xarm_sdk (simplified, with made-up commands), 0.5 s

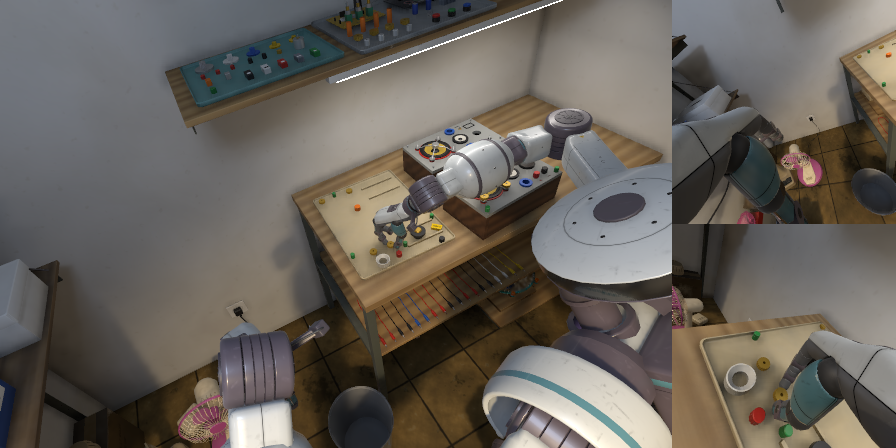R 714 -106 25, 0 0 -100, 97 22 0, 9, tips 22 36 153, 24 76 155, 9 55 92. L 513 456 293, 0 0 -100, -100 0 0, 119, tips 21 14 152, 30 -130 154, 6 -130 154. Base. Camera 130 503 944, 59 -42 -69, -69 -71 -16
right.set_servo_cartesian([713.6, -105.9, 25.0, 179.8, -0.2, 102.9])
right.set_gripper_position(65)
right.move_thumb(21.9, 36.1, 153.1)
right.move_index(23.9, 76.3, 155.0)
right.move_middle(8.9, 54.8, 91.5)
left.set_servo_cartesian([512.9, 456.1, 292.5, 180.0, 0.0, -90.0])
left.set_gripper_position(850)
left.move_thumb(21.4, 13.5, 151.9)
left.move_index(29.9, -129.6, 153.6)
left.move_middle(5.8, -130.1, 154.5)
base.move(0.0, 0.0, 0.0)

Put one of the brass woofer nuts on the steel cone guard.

right.set_servo_cartesian([713.3, -106.0, 43.7, 179.9, -0.2, 102.9])
right.set_gripper_position(0)
right.move_thumb(21.8, 42.7, 151.5)
right.move_index(24.9, 69.8, 152.9)
right.move_middle(9.0, 54.2, 83.9)
left.set_servo_cartesian([512.9, 456.1, 292.6, 180.0, 0.0, -90.0])
base.move(0.2, -0.1, 0.0)
